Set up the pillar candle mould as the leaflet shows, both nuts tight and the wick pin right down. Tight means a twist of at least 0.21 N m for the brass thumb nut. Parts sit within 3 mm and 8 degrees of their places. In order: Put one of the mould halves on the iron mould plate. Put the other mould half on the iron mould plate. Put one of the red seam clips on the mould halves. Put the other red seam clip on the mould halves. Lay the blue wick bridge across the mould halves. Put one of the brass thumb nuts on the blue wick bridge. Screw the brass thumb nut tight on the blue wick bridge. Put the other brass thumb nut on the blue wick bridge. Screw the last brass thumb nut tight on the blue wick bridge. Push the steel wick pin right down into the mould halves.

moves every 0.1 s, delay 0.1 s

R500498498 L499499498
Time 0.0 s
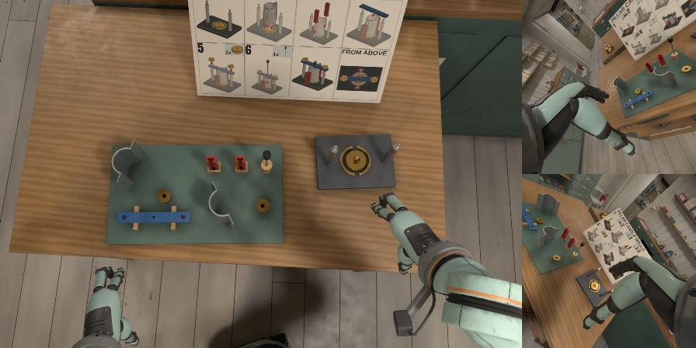C577 R549666264500600500469500595081t513490603i518589604m503590605e603646190 L451668240500600500531500405081t513510603i518411604m503410605e393636182

R500496498 L499496498
R500492497e499490497 L500491498e502490495
R500486496501500500500e499481494 L500485497501500500500e504481491
R500480495e499475494 L500480495e504476490
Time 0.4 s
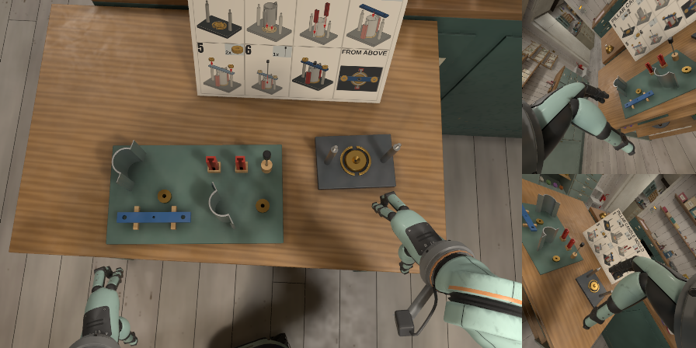C577 R549664264500600500469500595081t513490603i518589604m503590605e603645189 L451666240500600500531500405081t513510603i518411604m503410605e393634181

R500476495e497471495 L500477495e505475491
R501473497e495468494 L500473498e506474492
R500473499e495469495 L499473500e506475493
R499477500e496471496 L499478500e504477494
